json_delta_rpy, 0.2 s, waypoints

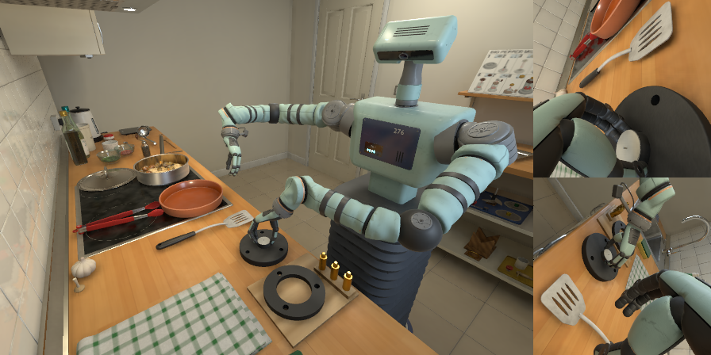R 473 -341 1070, 31 -5 -95, 17 98 0, 44, tips 12 11 104, 18 68 105, 4 67 105. L 501 -95 932, 16 13 -98, -65 76 0, 32, tips 13 -16 104, 18 -61 105, 3 -61 105. Base. Camera 839 404 1437, -52 -74 -44, -82 58 -1

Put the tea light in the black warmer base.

{"right": {"position": {"x": 0.5, "y": 0.1, "z": -0.1}, "thumb": {"thumb_x": 0.1, "thumb_y": -0.3, "thumb_z": 0.0}, "index": {"index_x": 0.0, "index_y": -0.3, "index_z": 0.0}, "middle": {"middle_x": 0.0, "middle_y": 0.2, "middle_z": 0.0}}, "left": {"position": {"x": 0.1, "y": -0.1, "z": 0.3}, "rotation": {"roll": 0.2, "pitch": 0.1, "yaw": 0.0}, "grip": 0.22, "thumb": {"thumb_x": 0.2, "thumb_y": -10.2, "thumb_z": -1.8}, "index": {"index_x": -0.2, "index_y": 6.6, "index_z": -1.1}, "middle": {"middle_x": 0.2, "middle_y": 3.6, "middle_z": -1.1}}, "base": {"forward": 0.0, "left": -0.1, "turn_left": 0.0}}
